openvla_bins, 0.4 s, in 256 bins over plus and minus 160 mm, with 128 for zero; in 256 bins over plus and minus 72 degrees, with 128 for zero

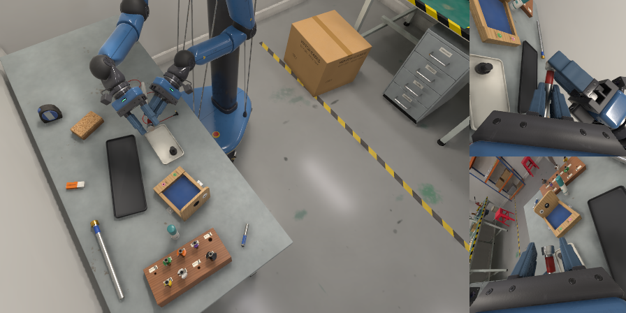R -282 -99 950, 56 79 24, -82 52 23, 46. L -285 -142 989, -50 86 -12, -54 -41 -74, 15. Base. Camera 977, 3 -48 -88

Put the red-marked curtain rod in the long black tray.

118 122 101 127 125 128 124 125 134 124 129 131 125 0 128 128 128
